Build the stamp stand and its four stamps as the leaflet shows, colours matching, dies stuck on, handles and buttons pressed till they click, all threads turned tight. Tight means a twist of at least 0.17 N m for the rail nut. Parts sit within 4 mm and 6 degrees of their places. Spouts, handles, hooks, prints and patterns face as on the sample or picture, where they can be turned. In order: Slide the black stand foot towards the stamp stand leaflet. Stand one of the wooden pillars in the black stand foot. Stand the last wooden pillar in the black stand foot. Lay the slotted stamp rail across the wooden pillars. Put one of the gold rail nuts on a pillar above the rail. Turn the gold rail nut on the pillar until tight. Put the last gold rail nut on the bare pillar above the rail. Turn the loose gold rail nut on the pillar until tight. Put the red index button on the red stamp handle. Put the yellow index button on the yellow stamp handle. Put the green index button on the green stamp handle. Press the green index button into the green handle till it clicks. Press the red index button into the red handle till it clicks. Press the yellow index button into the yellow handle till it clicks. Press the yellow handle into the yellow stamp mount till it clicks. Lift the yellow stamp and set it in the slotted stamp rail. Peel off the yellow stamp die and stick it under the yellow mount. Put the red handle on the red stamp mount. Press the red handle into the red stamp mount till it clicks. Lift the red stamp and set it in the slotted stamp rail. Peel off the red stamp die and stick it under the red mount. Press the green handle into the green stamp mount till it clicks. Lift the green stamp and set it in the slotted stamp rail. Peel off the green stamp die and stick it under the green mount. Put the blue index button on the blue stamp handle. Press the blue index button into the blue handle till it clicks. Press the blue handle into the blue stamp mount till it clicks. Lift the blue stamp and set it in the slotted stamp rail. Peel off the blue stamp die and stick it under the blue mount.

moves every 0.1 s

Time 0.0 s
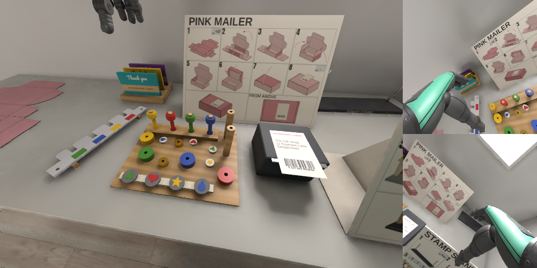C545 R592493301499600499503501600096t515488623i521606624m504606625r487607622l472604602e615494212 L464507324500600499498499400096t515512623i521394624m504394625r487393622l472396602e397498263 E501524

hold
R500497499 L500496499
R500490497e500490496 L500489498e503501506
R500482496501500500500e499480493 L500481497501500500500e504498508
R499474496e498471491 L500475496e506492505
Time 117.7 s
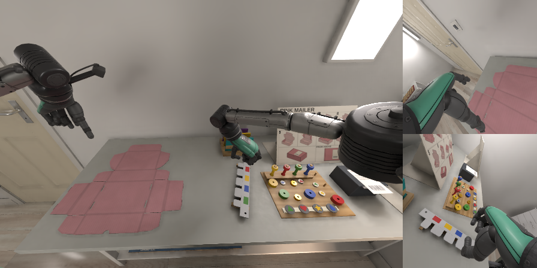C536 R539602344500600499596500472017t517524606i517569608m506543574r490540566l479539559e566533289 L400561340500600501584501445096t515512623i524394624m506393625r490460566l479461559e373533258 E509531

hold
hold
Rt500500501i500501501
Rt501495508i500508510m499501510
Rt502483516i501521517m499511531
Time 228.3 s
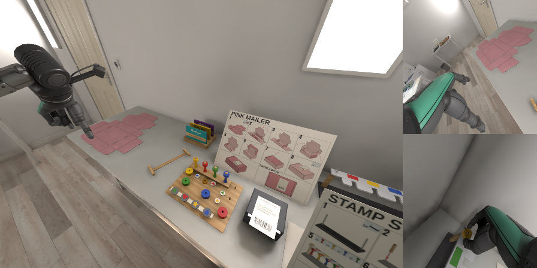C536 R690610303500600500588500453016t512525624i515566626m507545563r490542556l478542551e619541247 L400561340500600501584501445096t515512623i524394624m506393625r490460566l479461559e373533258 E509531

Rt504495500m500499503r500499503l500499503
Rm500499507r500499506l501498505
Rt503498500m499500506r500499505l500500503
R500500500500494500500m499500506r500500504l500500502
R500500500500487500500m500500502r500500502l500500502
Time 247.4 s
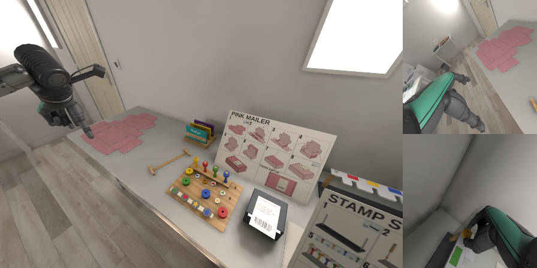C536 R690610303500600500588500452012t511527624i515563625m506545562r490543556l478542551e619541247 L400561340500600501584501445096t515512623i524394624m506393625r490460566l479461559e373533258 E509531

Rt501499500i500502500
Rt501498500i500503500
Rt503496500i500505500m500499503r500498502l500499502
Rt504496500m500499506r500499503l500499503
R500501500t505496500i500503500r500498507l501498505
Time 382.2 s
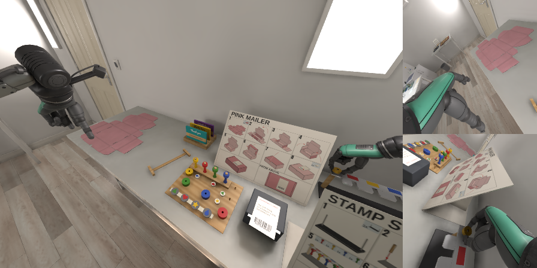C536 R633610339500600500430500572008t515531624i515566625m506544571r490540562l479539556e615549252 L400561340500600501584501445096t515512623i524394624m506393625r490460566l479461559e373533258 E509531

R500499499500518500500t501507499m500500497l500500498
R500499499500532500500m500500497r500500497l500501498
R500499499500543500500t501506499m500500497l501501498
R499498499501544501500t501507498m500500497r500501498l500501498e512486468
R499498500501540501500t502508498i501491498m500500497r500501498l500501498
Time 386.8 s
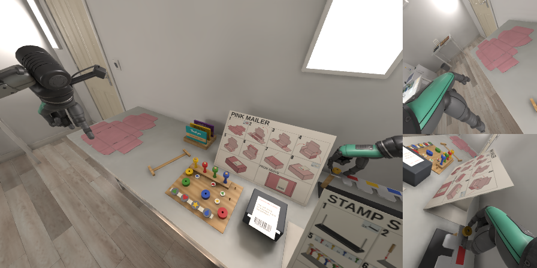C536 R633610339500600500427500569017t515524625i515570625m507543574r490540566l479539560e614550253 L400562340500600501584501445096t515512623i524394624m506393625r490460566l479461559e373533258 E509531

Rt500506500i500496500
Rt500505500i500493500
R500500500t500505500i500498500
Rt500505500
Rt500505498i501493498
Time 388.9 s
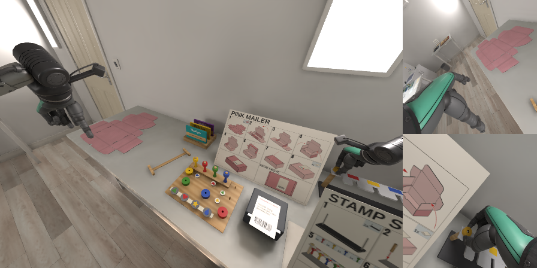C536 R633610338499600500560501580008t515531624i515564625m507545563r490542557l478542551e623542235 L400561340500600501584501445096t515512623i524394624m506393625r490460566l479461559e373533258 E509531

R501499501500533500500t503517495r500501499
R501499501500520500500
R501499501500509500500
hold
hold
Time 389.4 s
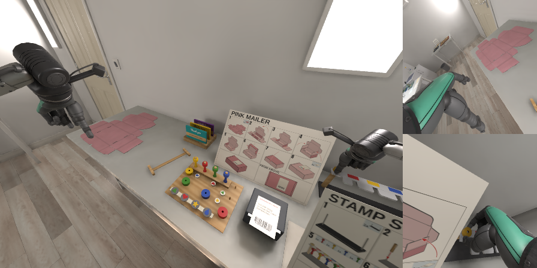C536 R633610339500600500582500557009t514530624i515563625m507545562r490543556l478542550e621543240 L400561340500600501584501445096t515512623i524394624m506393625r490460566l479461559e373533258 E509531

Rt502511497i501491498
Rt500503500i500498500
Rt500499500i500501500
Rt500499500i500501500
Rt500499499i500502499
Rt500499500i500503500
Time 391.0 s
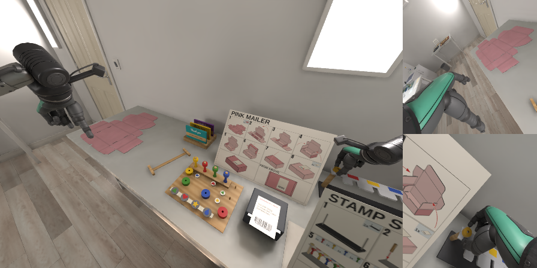C536 R633610339500600499544501590018t515524624i515570625m506543574r490540565l478539559e623543234 L400561340500600501584501445096t515512623i524394624m506393625r490460566l479461559e373533258 E509531

R501499500501460500500
R501499500501462500500e500498502
R501500500500463500500
R501499500501462499500
R500501500500459499500
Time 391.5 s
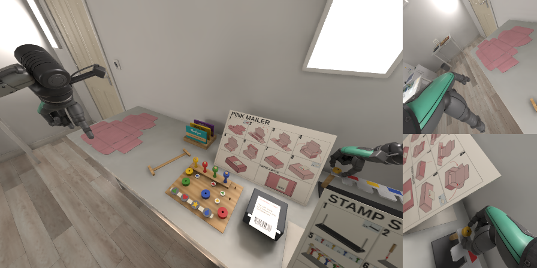C536 R633610339500600499476501597018t515524624i515570625m506544574r490540565l478539559e622544236 L400561340500600501584501445096t515512623i524394624m506393625r490460566l479461559e373533258 E509531

R501500500500456500500
R500500501500459500500
R499501500500467500500
R500500500500479500500
R500500499500490500500
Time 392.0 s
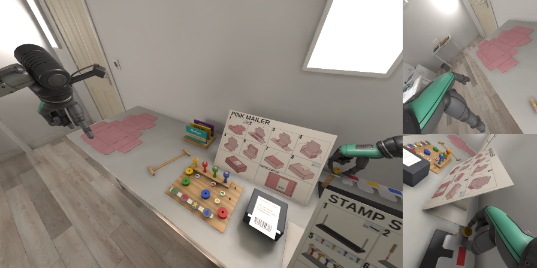C536 R633610339499600500428500569018t515524624i515570625m506544574r490540565l478539559e615549252 L400561340500600501584501445096t515512623i524394624m506393625r490460566l479461559e373533258 E509531

hold
hold
Rt500504500i500496500
hold
Rt500504500i500496500
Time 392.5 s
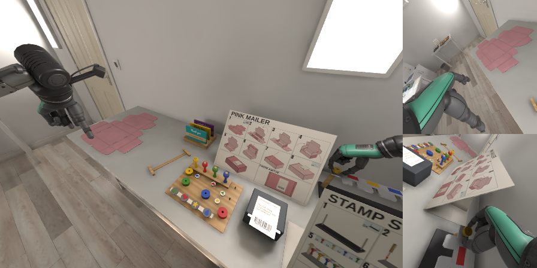C536 R633610339500600500427500568014t515527624i515568625m506544574r490540565l478539559e615549253 L400561340500600501584501445096t515512623i524394624m506393625r490460566l479461559e373533258 E509531

Rt500504500i500501500
R501499500t500504500
Rt500504500
Rt500504500
Rt500504500
Rt500503499i500495499m500500499
Rt501508497i501490498m500500497r500501498l501501498
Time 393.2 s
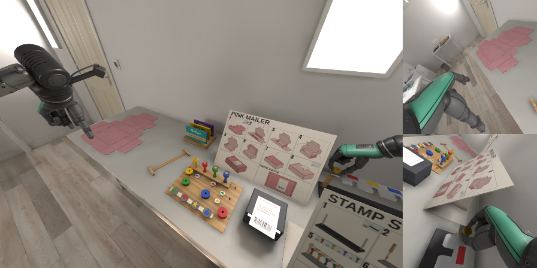C536 R633610339500600500427500568009t515532624i515568625m506544573r490540565l479539559e615549253 L400561340500600501584501445096t515512623i524394624m506393625r490460566l479461559e373533258 E509531

Ri501491498r500500497
Rm500500497l501500497
R500499500500505500500t500508498m500500497r500500497l500500498
R500499499500511500500t500509498i501492498m500500497r500500497l500500498
R500499499500524500500m500500497r500500497l500500498
R500499500500539500500m500500497r500500497l500501498
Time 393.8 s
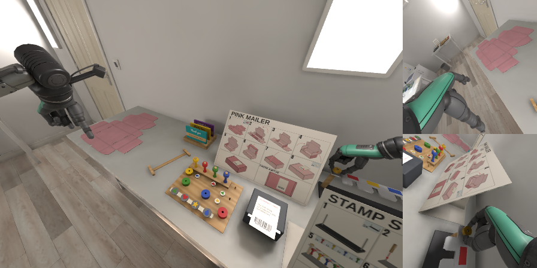C536 R633610339500600499440501580008t514532624i516567625m506544568r491540560l479540555e618548246 L400561340500600501584501445096t515512623i524394624m506393625r490460566l479461559e373533258 E509531

R499499500501544500500t502510497i501492498m500500497l500501498e515486461
R498498500501542501500m500500497r499501498l500501498
R498498500501539501500t503509498m500500497r499501498l500501498
R498499501501538501500t503510497i501491498m500501498l500501498
R498499501500537501500t504512496i501490497m500501498r500501499
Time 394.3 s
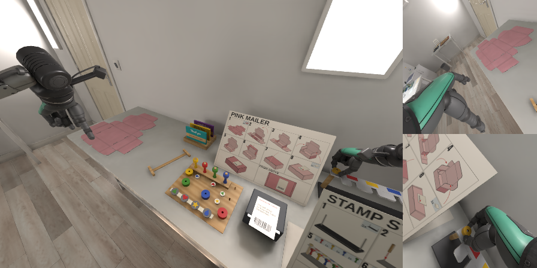C536 R633611339500600500510501599008t514532624i516566625m506544564r490541557l478542552e623543233 L400562340500600501584501445096t515512623i524394624m506393625r490460566l479461559e373533258 E509531

R498499501500539501500t504515495i501488497
R499499501500542500500t504516495r500502499
R499499502500544500500
R500499502500539500500e495500520
R501499502500530500500t505515495
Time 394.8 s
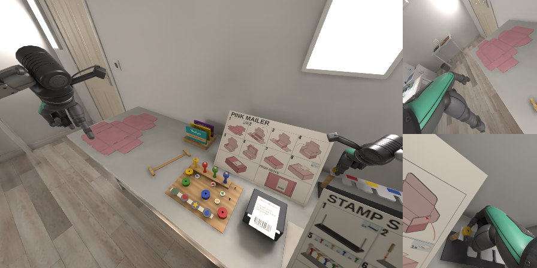C536 R633611339499600501573500568008t513532624i515565625m506545562r490543556l478542551e622543238 L400561340500600501584501445096t515512623i524394624m506393625r490460566l479461559e373533258 E509531

R501499502499517500500
hold
hold
hold
Rt505513497i501493498
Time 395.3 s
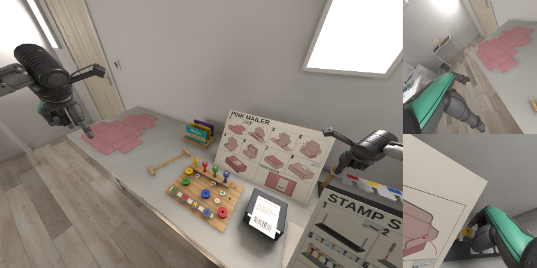C536 R633610339500600501582500557008t513531624i515564625m506545562r490543556l478542551e621543240 L400561340500600501584501445096t515512623i524394624m506393625r490460566l479461559e373533258 E509531

Rt501504499i500497499
Rt500499500i500501500
Rt500499500i500501500
Rt500499500i500502500
Rt501499500i500503500
Rt501498499i500503500
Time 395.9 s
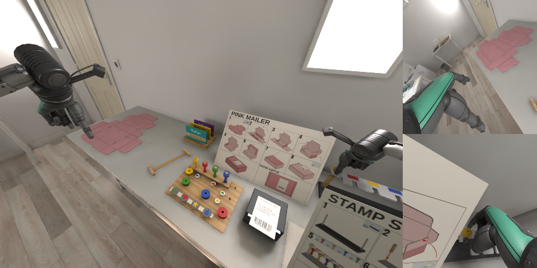C536 R633610339500600500582500557013t512528625i515567625m506545562r490543556l478542551e621543240 L400561340500600501584501445096t515512623i524394624m506393625r490460566l479461559e373533258 E509531

R500500500t501498499i500501500
Ri500499500
Rt501497500i500500501m500499504r500499502l500499501
R500500500500499500500i500501501m500498507r500498506l500499503
R500500500500493500500t501498501m500498508r500499505l500499503
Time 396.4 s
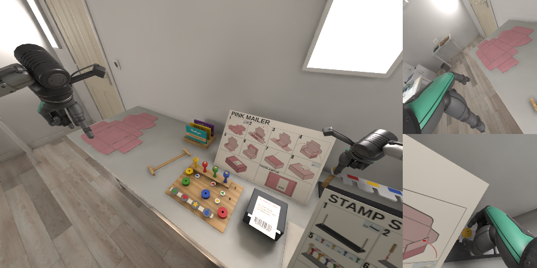C536 R633610339499600500581500558017t514524624i515569626m506543568r490541560l478541553e621543241 L400561340500600501584501445096t515512623i524394624m506393625r490460566l479461559e373533258 E509531

R500499499500485500500i500501500m500500505r500499503l501498505
R500499499500470500500i500501500m500501504r500500502l500499503
R500499499500458500500t501500500m500500502r500500502l500500503
R501499499501456499500m500500502r500500502l500500502
R501499500501460499500m500500502r500500502
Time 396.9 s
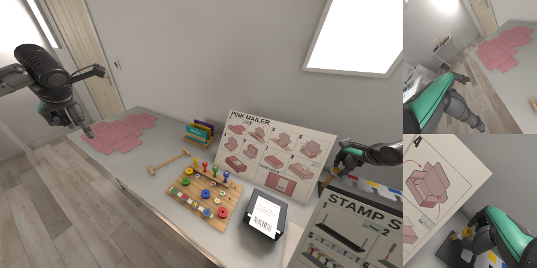C536 R633610339500600499533501594018t515523624i515570626m507543573r490541563l478539558e623542233 L400561340500600501584501445096t515512623i524394624m506393625r490460566l479461559e373533258 E509531

R501500500501462500500r500500502l501500501
R501499501501462500500l501500501
R501499500501462500500r500499501
R501500500500460500500r500499501e493505520
R501500500500457500500l500500501
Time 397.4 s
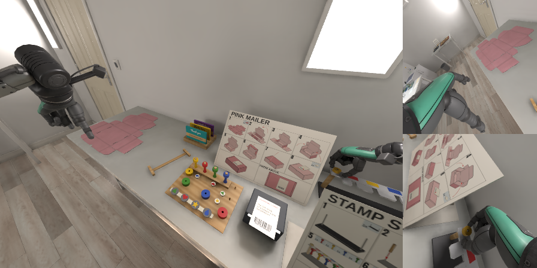C536 R633611339500600499465501593018t515523624i515570626m507543574r490540566l479539559e622545238 L400561340500600501584501445096t515512623i524394624m506393625r490460566l479461559e373534258 E509531

R500499501500458500500
R499502500500465500500
R500500500500476499500
R500500500500488499500
R500499499
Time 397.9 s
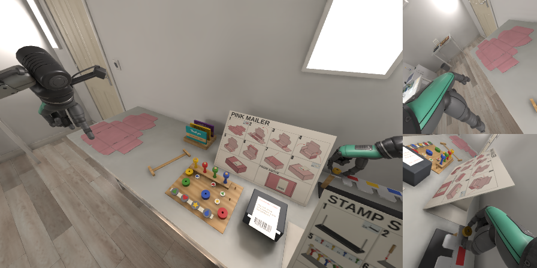C536 R633611339500600500427500568018t515523624i515570626m507543574r490540566l479539560e615549253 L400562340500600501584501445096t515512623i524394624m506393625r490460566l479461559e373533258 E509532

hold
Rt500505500i500494500
hold
Rt500505500i500494500
Rt500505500i500500499
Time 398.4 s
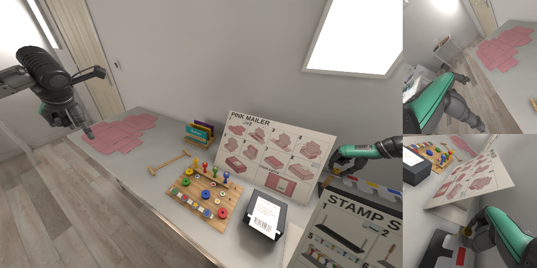C536 R633611339500600499427500569011t515529624i515566626m507543574r490540566l479539560e615549253 L400562340500600501584501445096t515512623i524394624m506393625r490460566l479461559e373533258 E509531

Rt500504500
Rt500504500
Rt500503499i501492499l500500499
Rt501507497i502486497m500500497r500500498l500500497
Rt501513496i503480495r500500497l501500497
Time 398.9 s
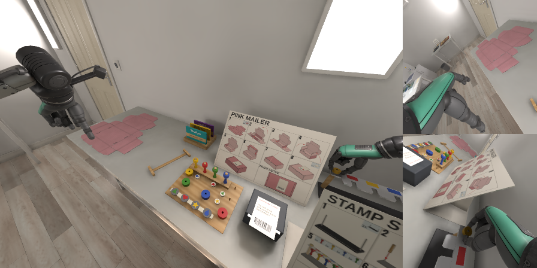C536 R633611339500600499427500569008t516532624i516566625m507543572r490540565l478539558e615549253 L400562340500600501584501445096t515512623i524394624m506393625r490460566l479461559e373533258 E509531

Rt501513496i502482495m500500497r500500497
R501499499500503500500i502484495m500500497r500500497l501501498
R501499499500510500500t501514496m500500497r500500497l500500498
R501499499500521500500m500500497r500500497l500500498
R501499499500536500500m500500497r500500497l500500498
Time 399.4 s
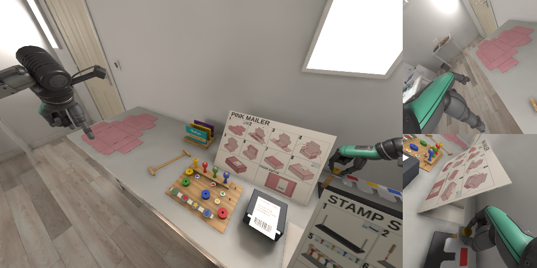C536 R633611339500600499443501582007t515532624i516565625m507543568r490540560l479540555e618548247 L400562340500600500584500445096t515512623i524394624m506393625r490460566l479461559e373533258 E509531

R501499499501544500500e517486460
R500498499502543501500m500500497r500501497l500501498
R500499500501540501500
R500499500500539501500
R500499500500538500500m500501498r499501499l500501499
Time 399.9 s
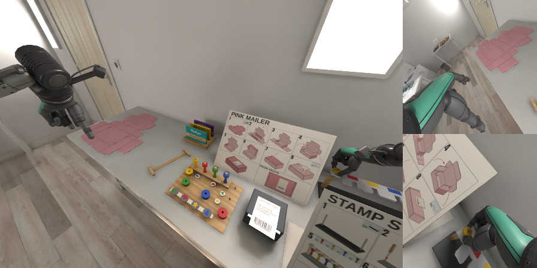C536 R633611339499600499514501599007t515531624i516564625m507543564r490541557l478541552e623543234 L400562340500600501584501445096t515512623i524394624m506393625r490460566l479461559e373533258 E509531

R500499500501538500500
R500499500501542500500
R500499500500545500500t503514495m500501499r500502499
R501499501500540500500
R501499501500531500500
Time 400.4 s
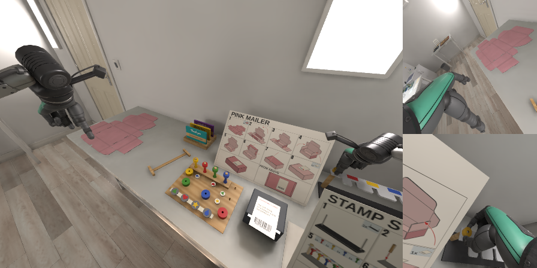C536 R633611339500600500576500565009t515530624i516563625m507545562r490543556l478542551e622543238 L400562340500600501584501445096t515512623i524394624m506393625r490460566l479461559e373533258 E509531

R501499500500518500500
R501499500500507500500t503516495i501487496
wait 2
Rt501509498i501493498
Rt500501500i501499500
Rt500499500i500501500
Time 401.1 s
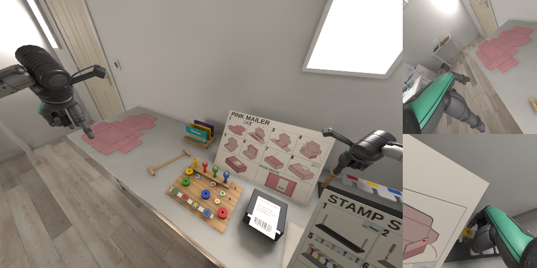C536 R633610339500600500582500557011t515528625i516563625m507545562r490543556l478542551e621543241 L400562340500600501584501445096t515512623i524394624m506393625r490460566l479461559e373533258 E509531

R500499500t500499500i500502500
Rt500499500i500502500
Rt500498500i500503500
Rt500497499i500503500
hold
Rt500498500i500502500m500499505r500498504l500499501
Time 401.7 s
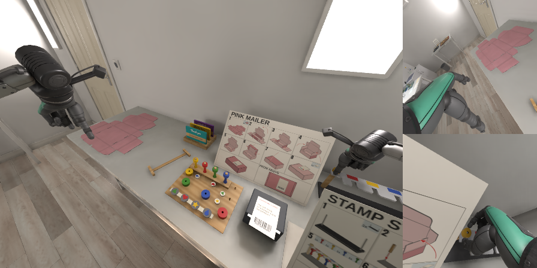C536 R633610339500600500582500557017t515524624i516568625m507545562r490543556l478542551e621543241 L400562340500600501584501445096t515512623i524394624m506393625r490460566l479461559e373533258 E509531

Ri500502500m500498507r500499503l501497503
R500500500500497500500m500498508r500498507l501498505
R500500500500491500500m499500506r500500504l500499503
R500500499500479500500m499500505r500500504l500500502
R500500499500464500500m500500502r500500502l500500502
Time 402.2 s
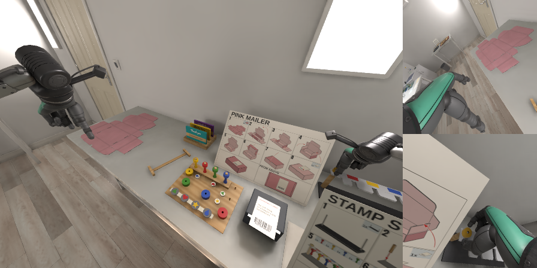C536 R633611339499600500568501573018t515523624i516570625m506543573r490541563l478539556e622543238 L400562340500600501584501445096t515512623i524394624m506393625r490460566l479461559e373533258 E509531

R500499499500456500500m500500502r500500502
R501498500501457499500r500500502l501500502
R501498500501461499500l501500502
R501499500501463500500r500499501
R501499500501463500500l500500501
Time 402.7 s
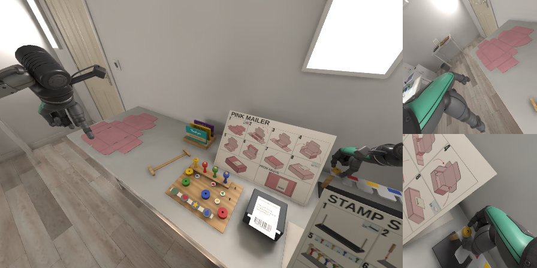C536 R633610339500600499502501600018t515523624i516570625m506543574r490541566l479539559e623543233 L400562340500600501584501445096t515512623i524394624m506393625r490460566l479461559e373533258 E509531

R501500500500461500500
R501501500500458500500
R500501500500456500500
R499500501501461500500
R499500501500469500500
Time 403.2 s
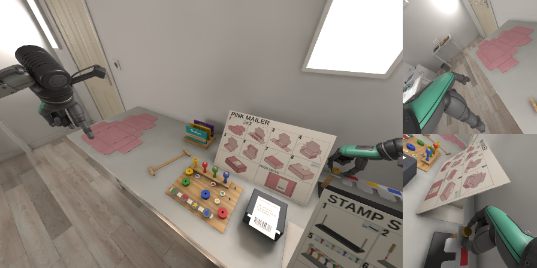C536 R633611339499600500436500577018t515523624i516570625m506543574r490540566l479539560e618549246 L400562340500600501584501445096t515512623i524394624m506393625r490460566l479461559e373533258 E509531

R500500500500481499500
R500499499500492499500
R501499499
Rt500502500
Rt500505500i499496500
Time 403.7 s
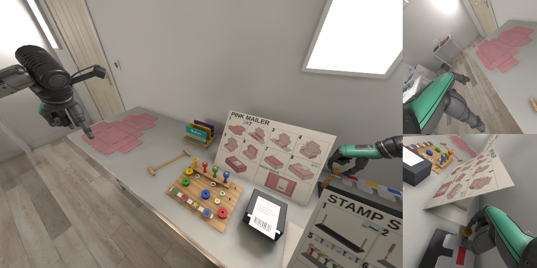C536 R633610339500600500427500569017t515524624i516570625m506543574r490540566l479539560e615550253 L400561340500600501584501445096t515512623i524394624m506393625r490460566l479461559e373533258 E509531

Rt500505500
Rt500505500i500496500
Rt500504500i500501500
Rt500504500i500501500
Rt500504500
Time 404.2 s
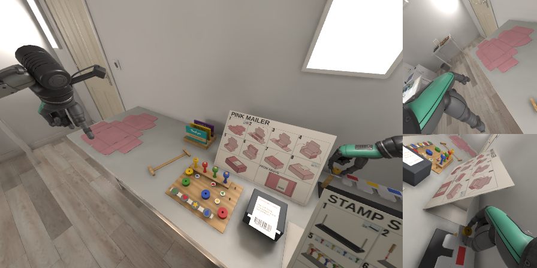C536 R633610339500600500427500569010t515531625i515569625m506543574r490540566l479539560e615550253 L400562340500600501584501445096t515512623i524394624m506393625r490460566l479461559e373533258 E509531

Rt500503499i500494499
Rt501508497i501489497m500500497r500500497l500500498
Rt501507498i501490498l501500497
Rt501508498m500500497r500500497
R500499499500505500500m500500497r500500497l501501497e505495493
R500499499500513500500m500500497r500500497
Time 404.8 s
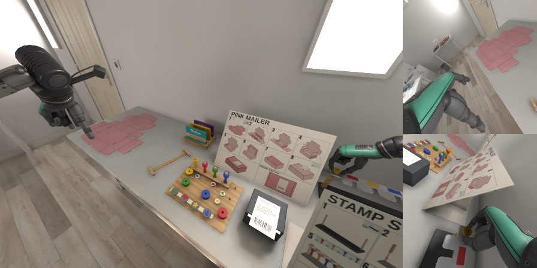C536 R633611339500600499431501572008t515532624i515566625m506543570r490540562l479540556e615549252 L400562340500600501584501445096t515512623i524394624m506393625r490460566l479461559e373533258 E509531

R500499499500528500500t501510497i502490498m500500497r500500497l500500498
R500499499500541500500t501511497m500500497r500500497l500500498
R500499499501544501500t502512496i502488497m500500497l500501498
R499499500502541501500t502513496i501486496m500500497r500501498l500501498
R499499501501538501500t503514495i501485495m500500497r500501498l500501498
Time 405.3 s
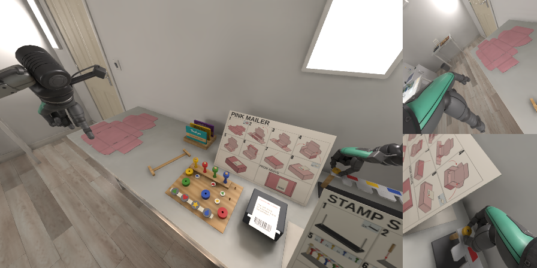C536 R633611339500600500492500600007t514532624i515565625m506543565r490541558l479541552e622545235 L400562340500600501584501445096t515512623i524394624m506393625r490460566l479461559e373533258 E509531

R499499501500538501500m500501498
R499499501500538501500i502487496r499501499l500501499
R499499500500540500500t503514496i502489497m500501499
R500498500500543500500t504516495i502488496m500501499r500502499e498497510
R500499501500543500500
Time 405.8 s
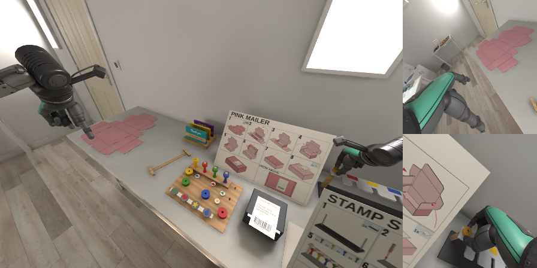C536 R633611339499600500560500580008t514531624i516565625m506545563r490542556l478542551e623543234 L400561340500600501584501445096t515512623i524394624m506393625r490460566l479461559e373533258 E509531

R500499502500537500500
R501499501500527500500t504515496
R501499501499515500500
hold
Rt505517495
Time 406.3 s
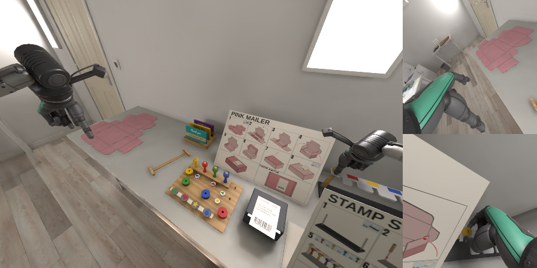C536 R633610339500600500582500557009t514531624i516564624m506545562r490543556l478542551e621543241 L400561340500600501584501445096t515512623i524394624m506393625r490460566l479461559e373533258 E509531

R501499501500500500500
hold
Rt505516495i501489497
Rt503510497i501493498
Rt501502500i501498500
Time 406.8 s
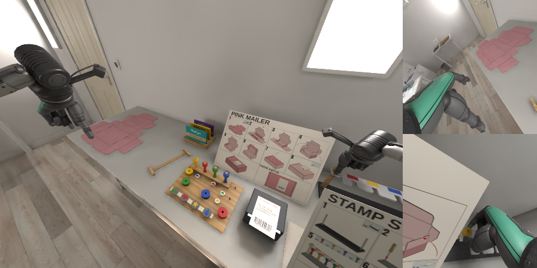C536 R633610339500600500582500557009t514530624i515564625m506545562r490543556l478542551e621543240 L400561340500600501584501445096t515512623i524394624m506393625r490460566l479461559e373533258 E509531

Rt500499500i500501500
Rt500499500i500502500
Rt500499500i500502500
Rt500499500i500503500
Rt501498500i500502500
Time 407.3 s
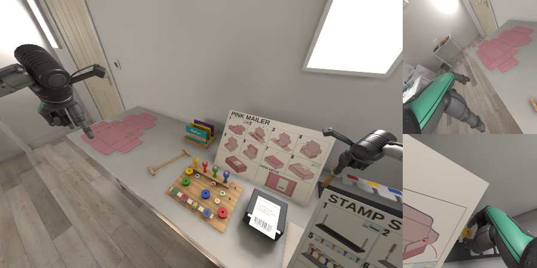C536 R633610339500600500582500557014t513527625i516567625m506545562r490543556l478542551e621543241 L400561340500600501584501445096t515512623i524394624m506393625r490460566l479461559e373533258 E509531

Rt501498499i500500499
Ri500499500
Rt501498500i500501501m500499505r500499502l500499501
R500499500500498500500i500502501m500499506r500498506l501498505
R500499500500492500500i500502500m500500506r500499504l500499504
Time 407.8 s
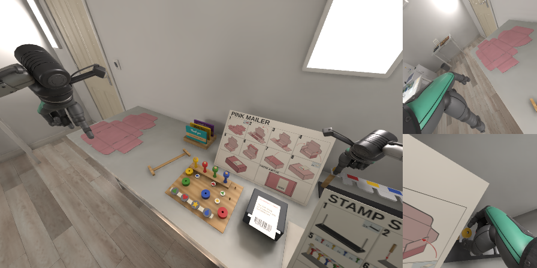C536 R633610339500600500581500559017t515524624i516569625m506544567r490541560l479540554e621543240 L400561340500600501584501445096t515512623i524394624m506393625r490460566l479461559e373533258 E509531

R500500499500482500500m500501504r500499503l500499503
R500500499500467500500m500501503r500500502l500500502
R500500499500457500500i499501500m500500502
R501499499501457499500m500500502r500500502l500500502
R501499500501460499500m500500502r500500502
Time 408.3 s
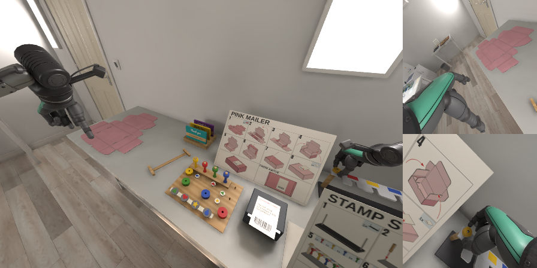C536 R633610339500600499531501595019t515524624i515570625m506544572r490541563l478540557e623543233 L400561340500600501584501445096t515512623i524394624m506393625r490460566l479461559e373533258 E509531

R501499500501462500500l500500502
R501500500500463500500m500500502r500500502
R501499500500462500500l501500501e496503514
R501500500500459500500m500499501r500499502l501499501
R501500500500456500500
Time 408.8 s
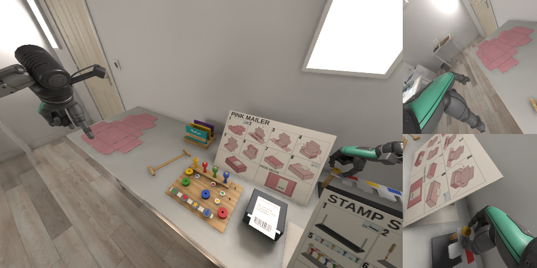C536 R633611339500600499462501592018t515524624i515570625m507544574r490540566l479539559e621545239 L400561340500600501584501445096t515512623i524394624m506393625r490460566l479461559e373533258 E509531

R499501500500459500500
R499500501501467500500
R500500500501479500500
R500500499500490499500
hold
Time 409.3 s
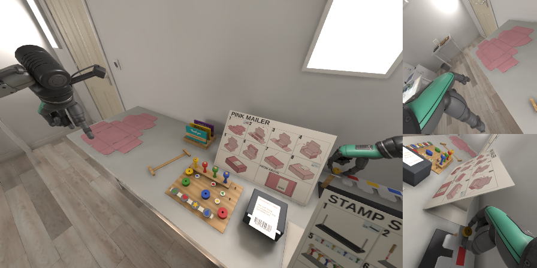C536 R633610339500600500427500568018t515524624i515570625m507544574r490540566l479539560e615549253 L400561340500600501584501445096t515512623i524394624m506393625r490460566l479461559e373533258 E509532

Ri500501500
Rt500505500i500496500
hold
Rt500505500
Rt500504500i500501500
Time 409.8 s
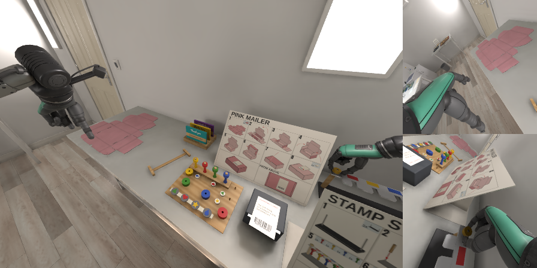C536 R633610339500600500427500569012t515529624i515568625m507543574r490540566l479539560e615549253 L400561340500600501584501445096t515512623i524394624m506393625r490460566l479461559e373533258 E509531

Rt500504500i500501500
Rt500504500
Rt500499500
Rt501505498i501494499r500500499l500500499
Rt501511496i502488497m500500497r500500497l500500497
Rt501513496i502487497l501500497
